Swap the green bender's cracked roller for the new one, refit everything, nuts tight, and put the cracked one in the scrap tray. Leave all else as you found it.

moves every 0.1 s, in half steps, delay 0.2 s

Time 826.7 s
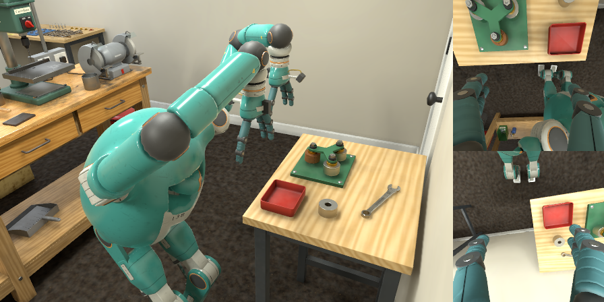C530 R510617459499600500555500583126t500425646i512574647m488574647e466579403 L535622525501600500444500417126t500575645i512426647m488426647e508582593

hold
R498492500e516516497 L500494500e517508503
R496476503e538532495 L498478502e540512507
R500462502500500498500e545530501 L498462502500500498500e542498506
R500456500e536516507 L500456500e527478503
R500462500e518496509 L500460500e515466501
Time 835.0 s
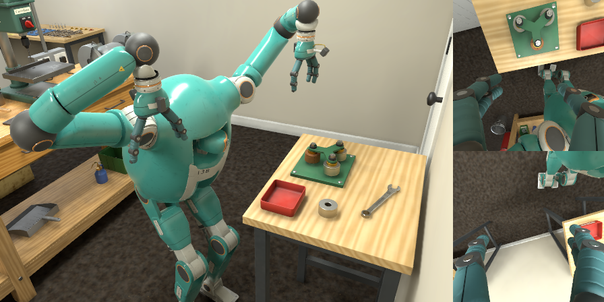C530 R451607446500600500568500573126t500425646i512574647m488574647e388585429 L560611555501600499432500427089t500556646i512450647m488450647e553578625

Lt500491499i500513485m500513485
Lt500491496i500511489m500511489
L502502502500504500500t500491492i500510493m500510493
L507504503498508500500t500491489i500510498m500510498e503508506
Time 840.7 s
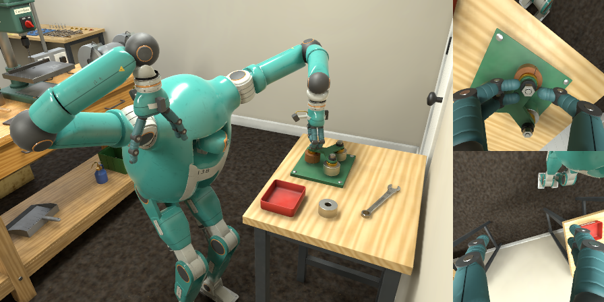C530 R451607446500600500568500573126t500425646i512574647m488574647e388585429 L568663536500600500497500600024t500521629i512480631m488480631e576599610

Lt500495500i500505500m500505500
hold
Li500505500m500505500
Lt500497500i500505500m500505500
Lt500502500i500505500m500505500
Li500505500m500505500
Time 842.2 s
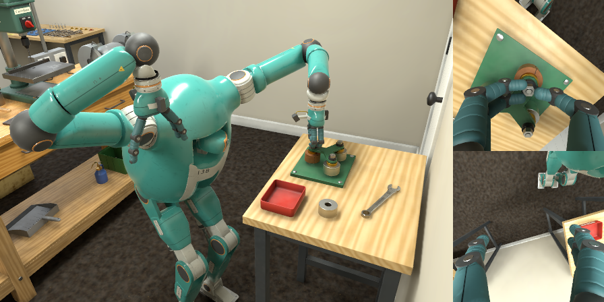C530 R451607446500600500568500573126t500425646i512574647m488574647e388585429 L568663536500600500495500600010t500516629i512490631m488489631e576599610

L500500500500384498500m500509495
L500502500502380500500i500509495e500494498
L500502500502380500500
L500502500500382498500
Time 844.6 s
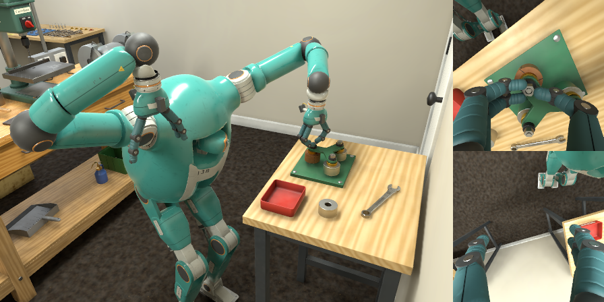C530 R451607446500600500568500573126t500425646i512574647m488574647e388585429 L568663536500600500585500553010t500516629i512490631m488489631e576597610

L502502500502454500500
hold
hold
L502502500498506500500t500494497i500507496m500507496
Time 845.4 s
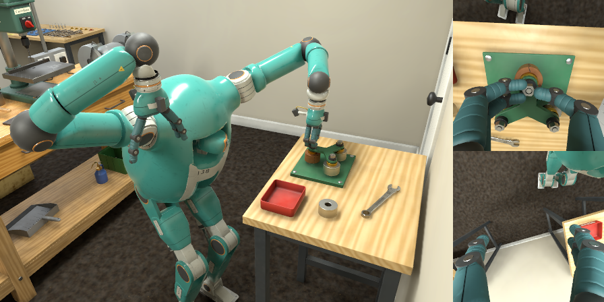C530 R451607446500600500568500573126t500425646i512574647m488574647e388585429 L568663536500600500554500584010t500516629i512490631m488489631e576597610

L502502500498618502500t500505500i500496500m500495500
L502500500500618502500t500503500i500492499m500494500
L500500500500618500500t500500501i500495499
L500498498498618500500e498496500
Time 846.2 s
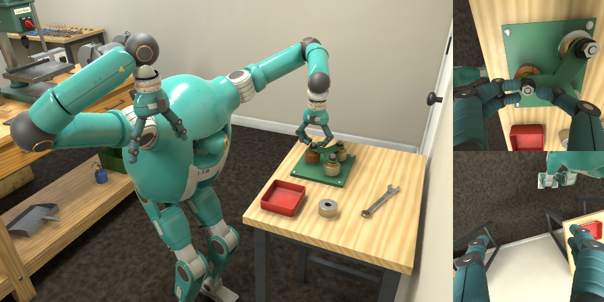C530 R451607446500600500568500573126t500425646i512574647m488574647e388585429 L568663536500600500575500434021t500520629i512481630m488482631e576597610

L500500500498620502500e500500498
L500500500498618500500
L500500500498618500500
L500500500500618502500
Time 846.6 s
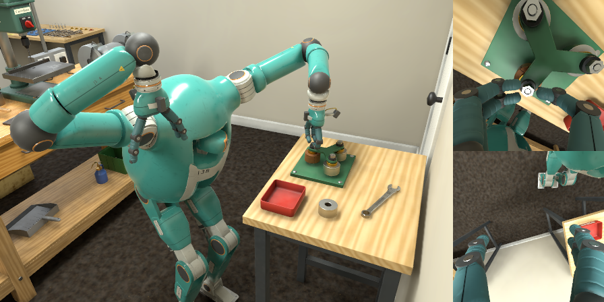C530 R451607446500600500568500573126t500425646i512574647m488574647e388585429 L568663536500600500495500400021t500520629i512481630m488482631e576598610

L500500500500618502500e500496498
L500500500500618502500
L498500500498618500500
L498500500498618500500
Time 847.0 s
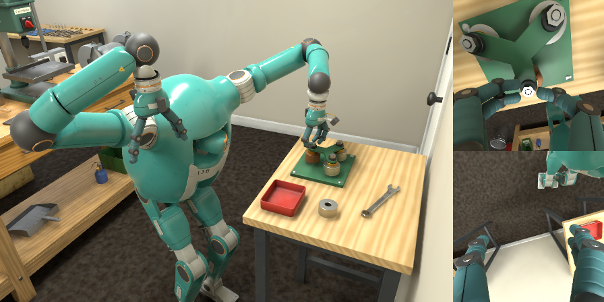C530 R451607446499600500568500573126t500425646i512574647m488574647e388585429 L568663536500600500420500440021t500520629i512481630m488482631e576598610

L500500500500618502500
L500500500500618502500
L500500500498618502500e498496500
L500500502498618502500
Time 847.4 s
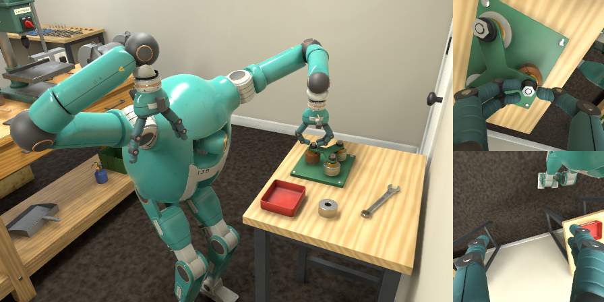C530 R451607446500600500568500573126t500425646i512574647m488574647e388585429 L568663536500600500403500524021t500520629i512481630m488482631e576599610

L500500500500618500500
L500502500500618500500
L500500500500610502500
L500500502500570502500
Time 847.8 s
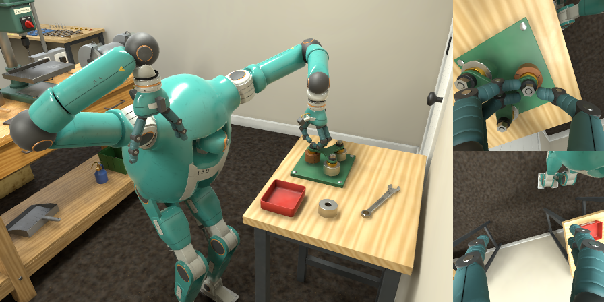C530 R451607446500600500568500573126t500425646i512574647m488574647e388585429 L568663536500600500457500590021t500520629i512481630m488482631e576599610

hold
hold
hold
Lt500495500i500505500m500506499
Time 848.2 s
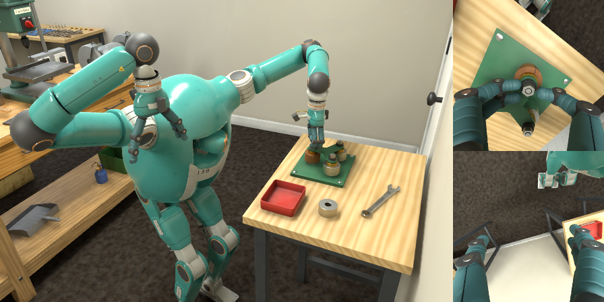C530 R451607446500600500568500573126t500425646i512574647m488574647e388585429 L568663536500600500497500600021t500520629i512481630m488482631e576599610

hold
Li500505500
Lt500497500i500505500m500505500
Lt500502500i500505500m500505500
Li500505500m500505500
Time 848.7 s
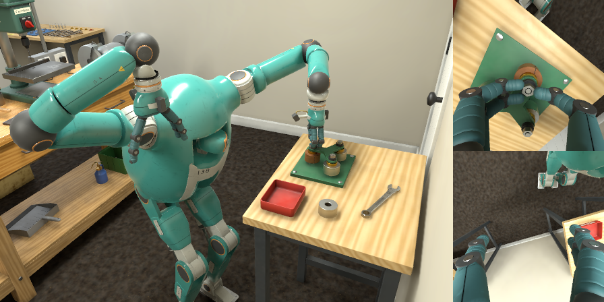C530 R451607446500600500568500573126t500425646i512574647m488574647e388585429 L568663536500600500497500600012t500516629i512486630m488487630e576599610

Lt500500499i500500499m500500499
Lt500497499i500501499m500501499
Lt500494498i500503498m500503498
Lt500494498i500504498m500504498
L500500500500474500500i500505498m500505498
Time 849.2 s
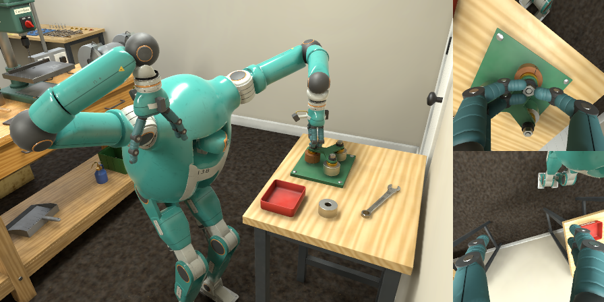C530 R451607446500600500568500573126t500425646i512574647m488574647e388585429 L568663536500600500497500600010t500516629i512489630m488490630e576599610

L500500500500428500500t500494498e498496500
L500500500500394498500
L500500498502382498500t500494497m500506497
L500500498502380498500i500506497
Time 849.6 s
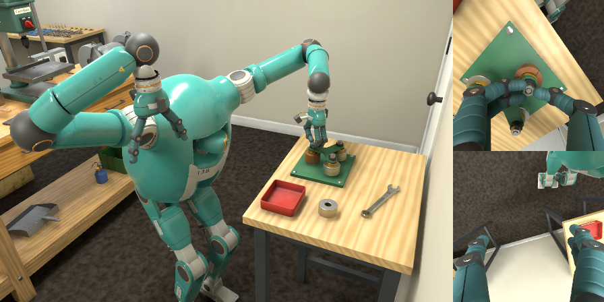C530 R451607446499600500568500573126t500425646i512574647m488574647e388585429 L568663536500600500463500593009t500515629i512489630m488490631e576599610

L500502498500382498500e498494500
L500502498500382498500
L500500498500380498500
L500500498500380500500
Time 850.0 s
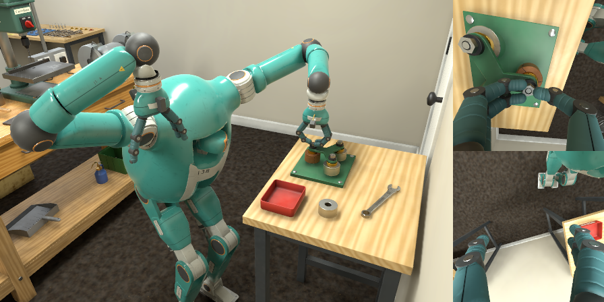C530 R451607446499600500568500573126t500425646i512574647m488574647e388585429 L568663536500600500405500530009t500515629i512489630m488490631e576598610

L502500498500382500500
L502500498502382498500e500492498
L502500498502380498500
L502500498502380498500
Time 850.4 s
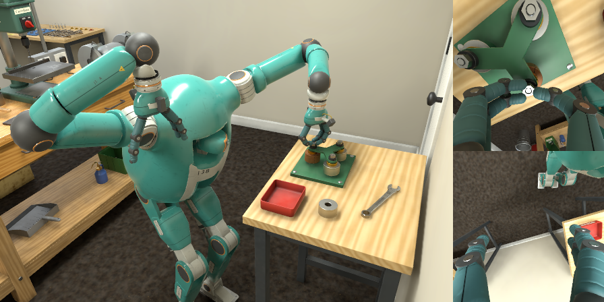C530 R451607446500600500568500573126t500425646i512574647m488574647e388585429 L568663536500600500417500445008t500515629i512489630m488490631e576599610

L502502498500380498500
L502502498500382498500
L502500500500382498500
L502500500502380500500e500496498
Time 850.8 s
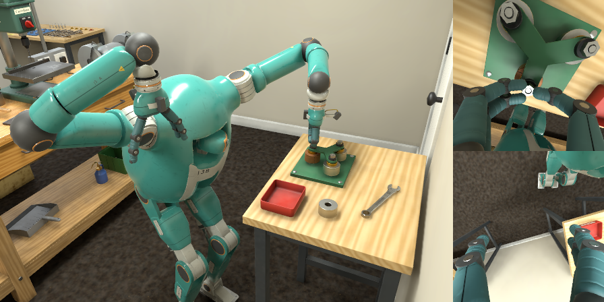C530 R451607446500600500568500573126t500425646i512574647m488574647e388585429 L568663536500600500491500400008t500515629i512489631m488489631e576598610

L502502500502380500500
L502502500502382498500
L502500500500382498500
L502500500500380498500e498496498
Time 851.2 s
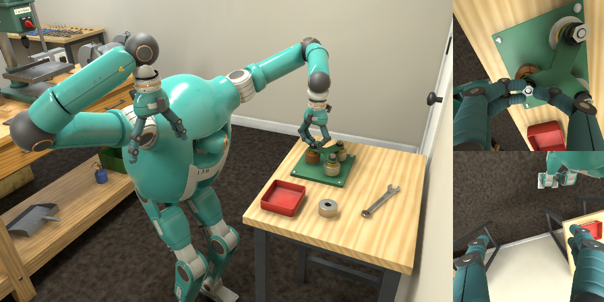C530 R451607446500600500568500573126t500425646i512574647m488574647e388585429 L568663536500600500572500430008t500515629i512489631m488489631e576597610

L500502500502380498500
L500502500502382498500
L502502500500382500500
L500500500500380500500e498496500
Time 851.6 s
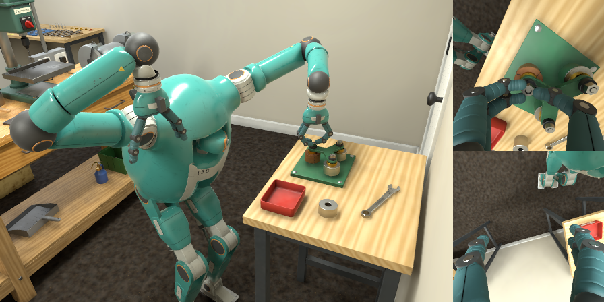C530 R451607446500600500568500573126t500425646i512574647m488574647e388585429 L568663536500600500599500512008t500515629i512489631m488489631e576597610

L500500500502380498500
L500502500502408498500
L500502500500454500500
hold
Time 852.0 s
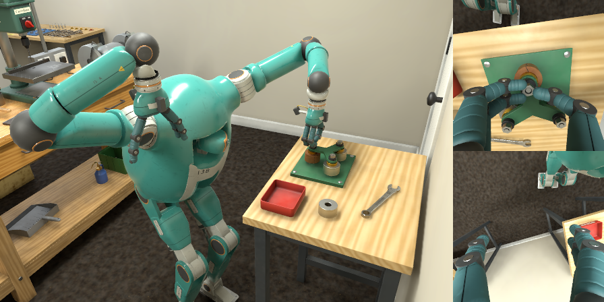C530 R451607446500600500568500573126t500425646i512574647m488574647e388585429 L568663536500600500555500583008t500515629i512489631m488490631e576596610

hold
L500502500500506500500t500495497i500504498m500505497
L500502500500516500500t500498499i500501499m500502499
L502502500500556500500t500501500i500499500m500499500
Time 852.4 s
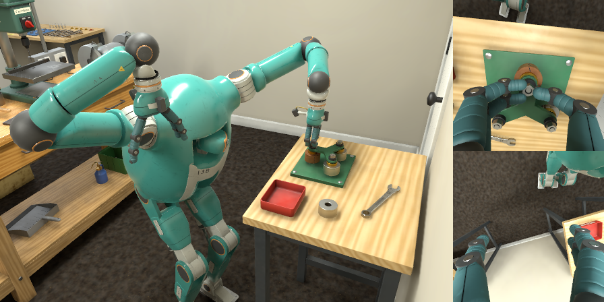C530 R451607446500600500568500573126t500425646i512574647m488574647e388585429 L568663536500600500545500589008t500515629i512489631m488490631e576597610

L502500500500596502500t500502500i500498500m500497500
L500502500500616502500t500504500i500497500m500496500e500496500
L500502500498618502500t500505500i500496500m500495500
L500500500498618502500i500494500m500493500
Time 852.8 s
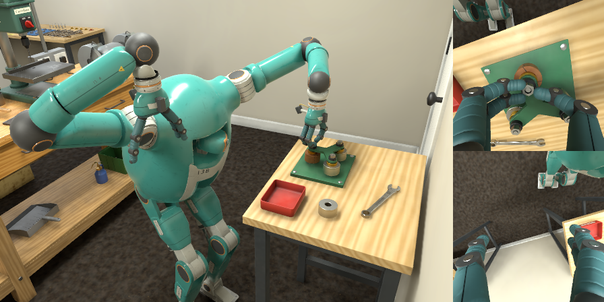C530 R451607446500600500568500573126t500425646i512574647m488574647e388585429 L568663536500600500583500556011t500516629i512488631m488488630e576597610

L500500500500618500500t500501500m500495500
L500500500500618500500
L500500498498618502500
L500500498498618502500e498496500
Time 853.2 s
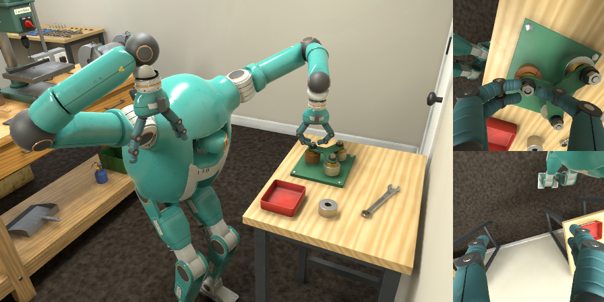C530 R451607446500600500568500573126t500425646i512574647m488574647e388584429 L568663536500600500596500472021t500520629i512482631m488482631e576597610

L500500500500618500500
L500498500500618500500
L500500500500618502500
L500500500498618502500
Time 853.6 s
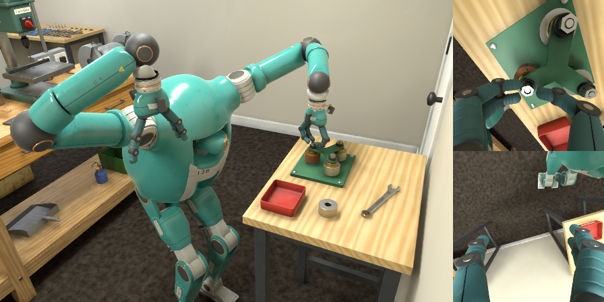C530 R451607446500600500568500573126t500425646i512574647m488574647e388585429 L568663536500600500539500408021t500520629i512482631m488481631e576597610

L500500500498618502500
L500500500500618502500e500496500
L500500500500620502500
L500500500498620500500
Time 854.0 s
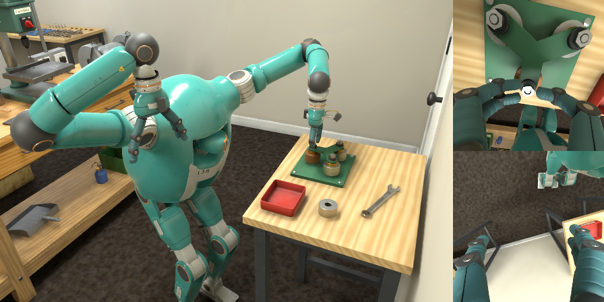C530 R451607446500600500568500573126t500425646i512574647m488574647e388585429 L568663536500600500454500411021t500520629i512482631m488481631e576598610

L498502500498618502500
L498500500500618502500
L500500500500618500500e500498500
L500500500498618502500
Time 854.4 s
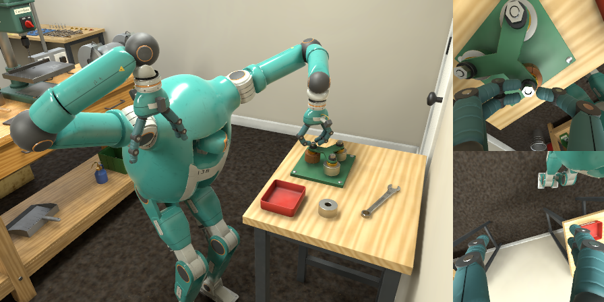C530 R451607446500600500568500573126t500425646i512574647m488574647e388585429 L568663536500600500402500480021t500520629i512482631m488481631e576598610

L500498500498618502500
L500500502498618502500
L500500502500618502500
L500500500500618500500e500496498
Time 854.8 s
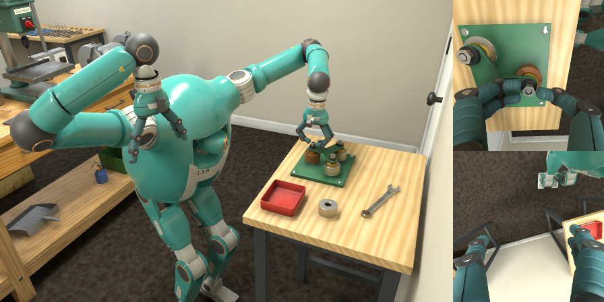C530 R451607446500600500568500573126t500425646i512574647m488574647e388585429 L568663536500600500423500563021t500520629i512482631m488481631e576599610

L500500500498610500500
L500500500498568500500
L500502500500524502500
hold
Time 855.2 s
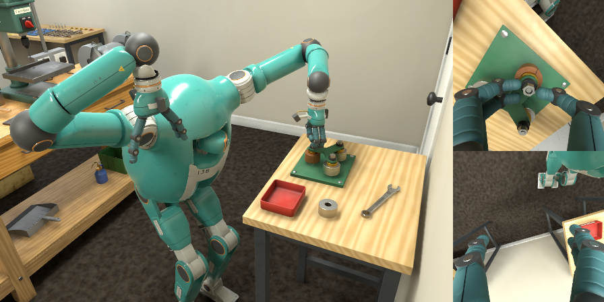C530 R451607446500600500568500573126t500425646i512574647m488574647e388585429 L568663536500600500493500600021t500520629i512482631m488481631e576598611

hold
Lt500495500i500504500m500504500
Lt500494500i500505500m500505500
Li500505500m500505500
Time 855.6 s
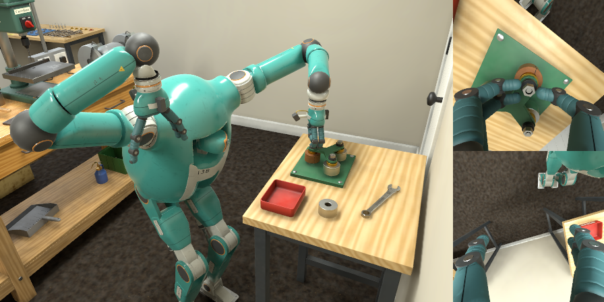C530 R451607446500600500568500573126t500425646i512574647m488574647e388585429 L568663536500600500497500600021t500520629i512482631m488481631e576599610

Lt500501500i500505500m500505500
Li500505500m500505500
Li500505500m500505500
Li500505500m500501500
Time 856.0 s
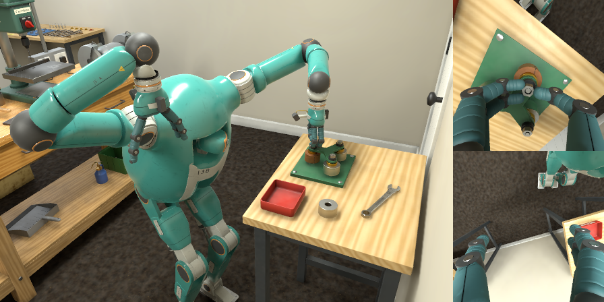C530 R451607446500600500568500573126t500425646i512574647m488574647e388585429 L568663536500600500497500600012t500517630i512487631m488487631e576599611

Li500505500
L500500502t500499500i500501500m500501500
Lt500496498i500502498m500503498
Lt500494497i500504496m500505497
Lt500493497i500506496m500507497
L500500502500492498500
L500500502500452498500
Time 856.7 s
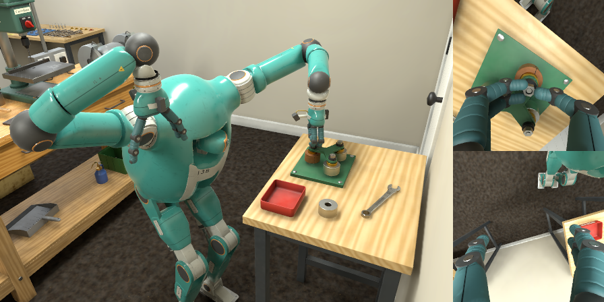C530 R451607446500600500568500573126t500425646i512574647m488574647e388585429 L568663536500600500497500600010t500516629i512491631m488489631e576599610

L500500500502408500500m500507496
L500500500502386500500
L500500500500380498500
L500500500500380498500e497492505
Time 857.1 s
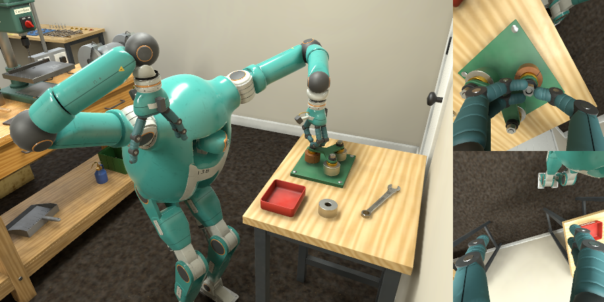C530 R451607446500600500568500573126t500425646i512574647m488574647e388585429 L568663536500600500453500588009t500516629i512491631m488489631e576599610

L500500500500380500500
L500500500502382500500
L500500500502382498500
L500500500502380498500
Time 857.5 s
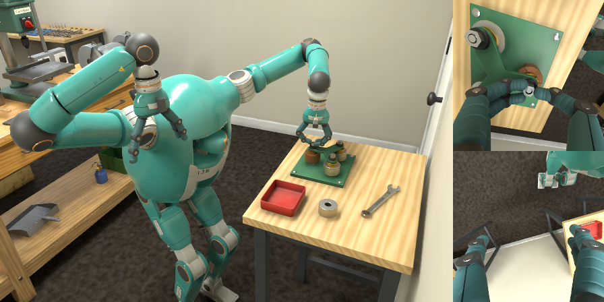C530 R451607446500600500568500573126t500425646i512574647m488574647e388585429 L568663536500600500402500519009t500516629i512491631m488489631e576598610

L500500500500380498500
L500500498500382498500e498494500
L500500498500382498500
L500500498502380498500
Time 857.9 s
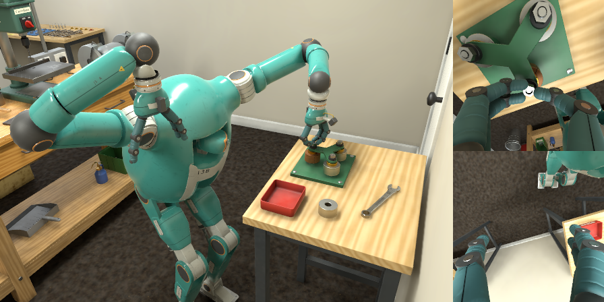C530 R451607446500600500568500573126t500425646i512574647m488574647e388585429 L568663536500600500424500435009t500516629i512491631m488488631e576598610

L500500498502380498500
L500500498500382498500
L500500498500382498500e498494500
L500500498500380500500
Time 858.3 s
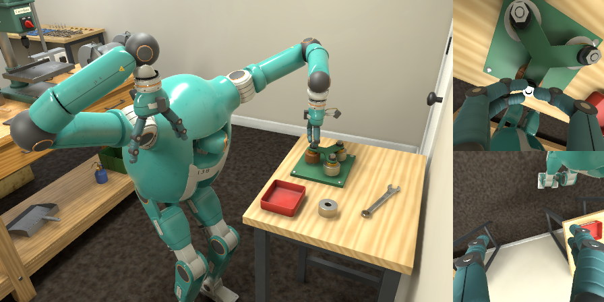C530 R451607446500600500568500573126t500425646i512574647m488574647e388585429 L568663536500600500502500400009t500516629i512491631m488488632e576598610

L500500498502380500500
L502500498502382498500
L502500498502382498500
L502500498500380498500e498494498
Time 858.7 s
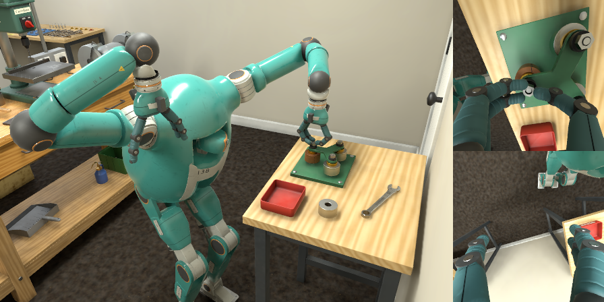C530 R451607446500600500568500573126t500425646i512574647m488574647e388585429 L568663536500600500579500439009t500516629i512491631m488488632e576597611

L502500498500380498500
L502500498502382498500
L502500498502382498500
L502500498500380498500
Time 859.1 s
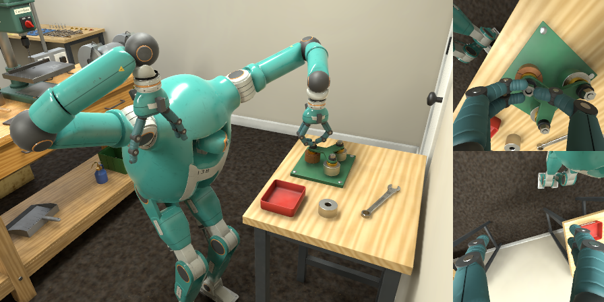C530 R451607446500600500568500573126t500425646i512574647m488574647e388585429 L568662536500600500597500523009t500516629i512491631m488488631e575597611

L502502498500388498500e498492500
L502502500500430500500
L502502500500474500500
hold
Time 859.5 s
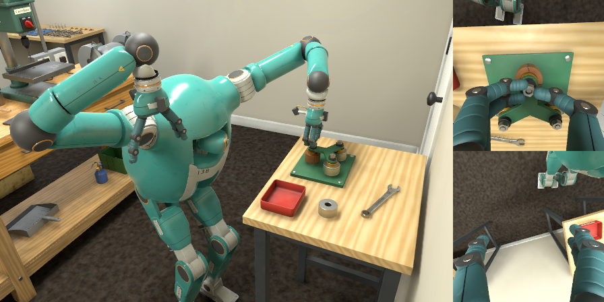C530 R451607446500600500568500573126t500425646i512574647m488574647e388585429 L568662536500600500550500587009t500516629i512491631m488488631e575596610

hold
L502502500500506500500t500496499i500504497m500506497
L502502500500516500500t500499500i500502499m500502499
L502502500500556502500t500501500i500499500m500499500
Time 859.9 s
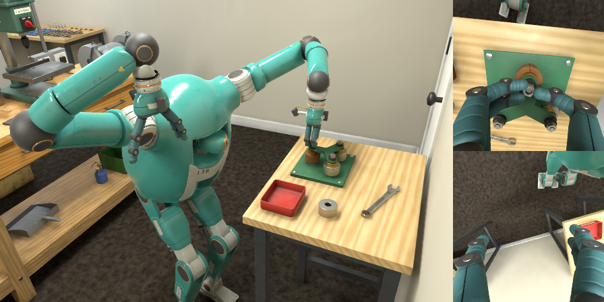C530 R451607446500600500568500573126t500425646i512574647m488574647e388585429 L568662536500600500545500589009t500516629i512491631m488488631e575596610

L504502499500596502500t500502500i500498500m500497500
L504500499500616500500t500504500i500496500m500496500
L502500500498620500500t500505500i500496500m500495500
L500500500498618502500i500492499m500495500
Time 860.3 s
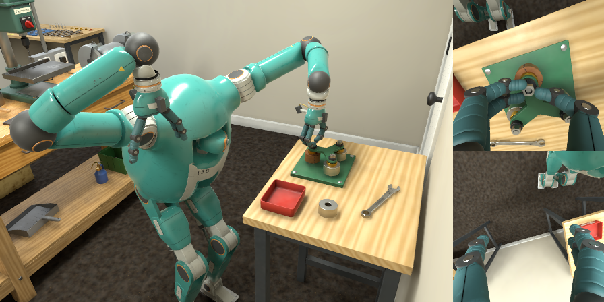C530 R451607446500600500568500573126t500425646i512574647m488574647e388585429 L568662536500600500583500557012t500517629i512489631m488487631e575596610

L500500500500618502500t500501500i500492499
L500500500500618500500t500499500i500495499e500496498
L500502500500618502500i500499500m500499499
L500500500498618502500
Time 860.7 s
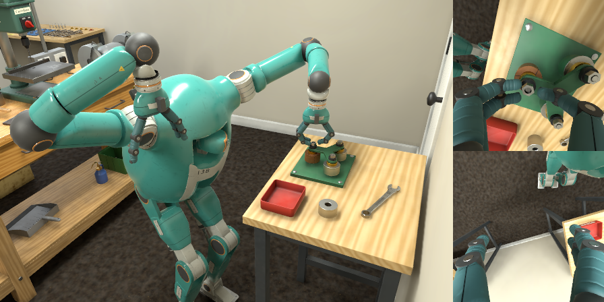C530 R451607446500600500568500573126t500425646i512574647m488574647e388585429 L568663536500600500596500471023t500521629i512481631m488482631e576597610

L500500500498618502500
L500500500498618500500
L500500498500618500500e502500498
L500500500500618502500
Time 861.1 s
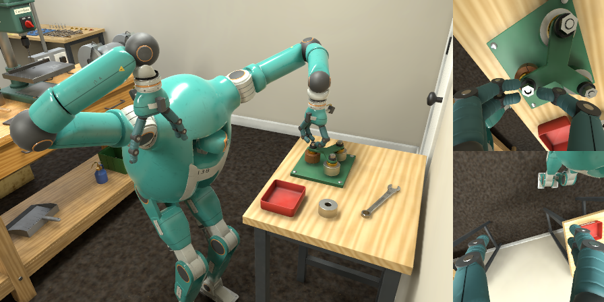C530 R451607446500600500568500573126t500425646i512574647m488574647e388585429 L568663536500600500539500408022t500520629i512481631m488481630e576597610

L500500500500618502500
L500500500498618502500e498496500
L500500500498618502500
L500500500498618500500
